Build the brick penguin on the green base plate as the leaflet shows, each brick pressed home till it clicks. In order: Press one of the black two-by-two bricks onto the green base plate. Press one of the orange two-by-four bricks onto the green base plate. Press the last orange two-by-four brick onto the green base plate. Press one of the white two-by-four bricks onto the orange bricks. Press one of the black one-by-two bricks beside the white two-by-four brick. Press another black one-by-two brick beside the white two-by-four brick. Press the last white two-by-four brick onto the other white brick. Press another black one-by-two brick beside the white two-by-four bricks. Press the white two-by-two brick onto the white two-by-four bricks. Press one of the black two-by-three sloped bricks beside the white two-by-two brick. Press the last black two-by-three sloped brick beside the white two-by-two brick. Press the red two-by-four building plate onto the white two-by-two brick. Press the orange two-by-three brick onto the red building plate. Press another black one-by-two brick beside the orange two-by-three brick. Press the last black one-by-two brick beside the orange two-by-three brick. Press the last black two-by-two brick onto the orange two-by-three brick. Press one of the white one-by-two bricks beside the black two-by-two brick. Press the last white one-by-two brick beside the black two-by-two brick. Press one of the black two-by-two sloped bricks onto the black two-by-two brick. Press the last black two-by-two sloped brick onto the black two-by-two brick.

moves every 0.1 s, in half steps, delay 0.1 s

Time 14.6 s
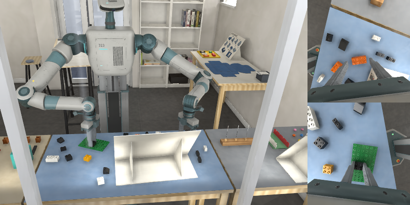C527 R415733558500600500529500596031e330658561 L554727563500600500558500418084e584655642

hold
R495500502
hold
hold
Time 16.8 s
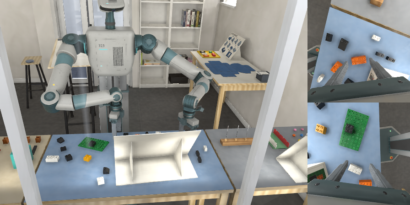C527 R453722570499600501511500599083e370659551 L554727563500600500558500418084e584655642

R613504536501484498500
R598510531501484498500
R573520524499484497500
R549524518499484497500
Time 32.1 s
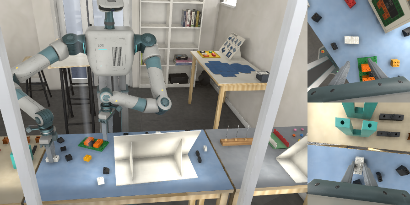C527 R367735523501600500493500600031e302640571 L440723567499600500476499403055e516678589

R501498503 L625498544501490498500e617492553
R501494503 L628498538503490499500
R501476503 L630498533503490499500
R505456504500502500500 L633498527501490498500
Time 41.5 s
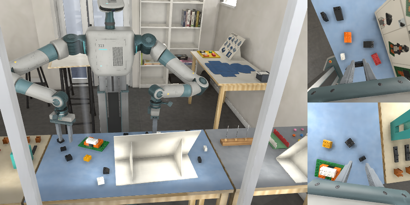C527 R379722549500600501401500515052e300629569 L504718574500600500493500400031e573661622

R482512496500454500500 L365492498499510502500
R484512497500454500500 L366490490499508502500
R487512499498454499500 L368492482499508502500e391522407
R491510500498452499500 L368492475500510500500e392500398
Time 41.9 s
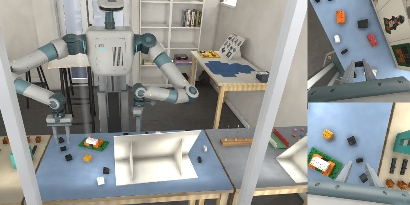C527 R375725547500600501401500485052e299628570 L480717574500600500487500401031e556670607

R494510499500452500500 L371492470500510500500e390492404
R497508501500456500500 L372490464499510502500
R499506502500470500500 L374492458499510502500
R501500503500484500500 L376492453499510502500
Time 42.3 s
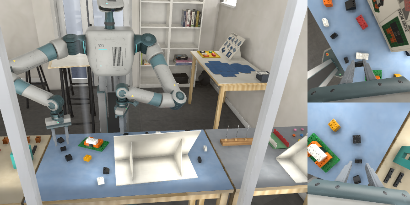C527 R374727547500600501409500457052e299627570 L457716569501600500482501402031e535670590

R501498503 L381498448499510502500
L388506447499510502500e394486454
L409524454497510501500e414490467
L432538465497510501500e438496483
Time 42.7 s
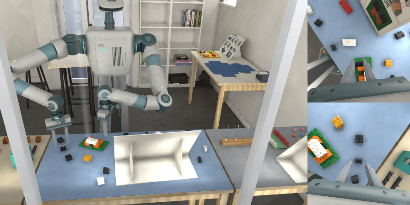C527 R373727547500600501413500451052e299627570 L435716560501600501475501403031e514670581

L463544481
L486542492
L500528500
hold
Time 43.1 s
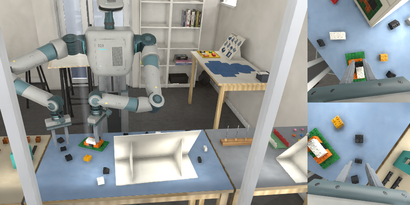C527 R373727547500600501413500451052e299627570 L426723555501600500471501404031e506670579

hold
hold
hold
hold
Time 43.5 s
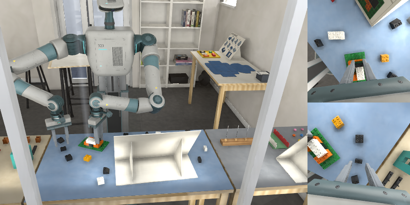C527 R373727547500600501413500451052e299627570 L426725555500600500471500404031e506671580

R504496502 L504498502
R505496502 L505498502
hold
hold
hold
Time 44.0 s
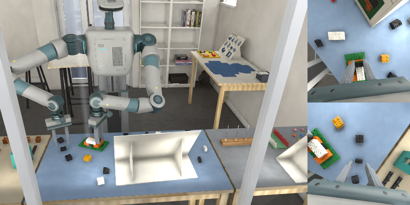C527 R374727547500600501413500451052e299627570 L427725555500600500471500404031e506671580

L498504504500502500500
R501498503 L497508503
L497510503
L497506503
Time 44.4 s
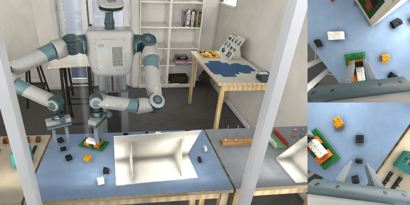C527 R374727547500600501413500451052e299627570 L426726555500600500470500404031e506671580

L498504504
L501504503
L501504503
L502504501
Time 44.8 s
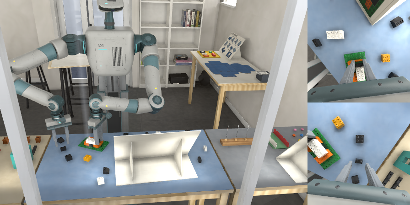C527 R374727547500600501413500451052e299627570 L426727555500600500470500404031e505672580

L501510503
L501516503
L501520503
L501520503
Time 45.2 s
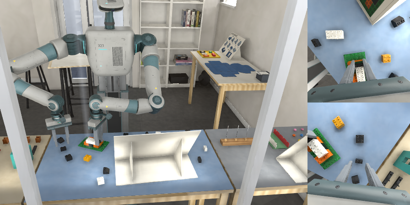C527 R374727547500600501413500451052e299627570 L426728555500600500470500404031e505672581

L501522503
L501520503
L501512503
L503504503
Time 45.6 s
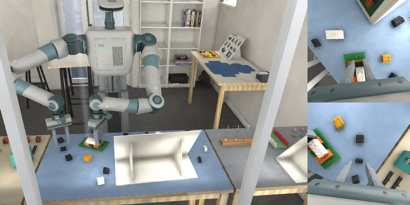C527 R374727547500600501413500451052e299627570 L426728555500600500470500404031e505672581

L503502503
hold
hold
R503510503498502499500 L501502503500500500518
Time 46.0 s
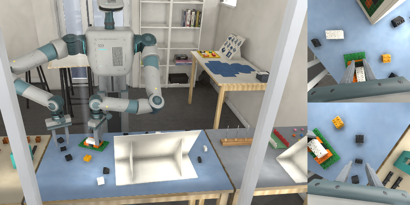C527 R374727547500600501413500451052e299627570 L426728555500600500470500404031e505672581

R503526503498504499500
R503534503
R501532503 L502496501
R502524501 L502478501500502500500
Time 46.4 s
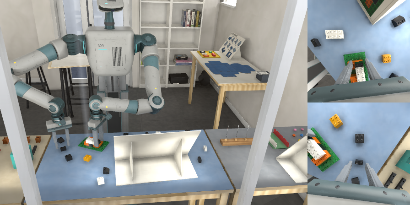C527 R374732547500600500412500453052e299629570 L426729555500600500470500404049e505673581

R503516503499500502488 L504462502500508500500e505478485
L507454503499520502500e511472481
R501500503500500500460 L515462507500532500500e520470480
R499496502500500500460 L526470510500540500500
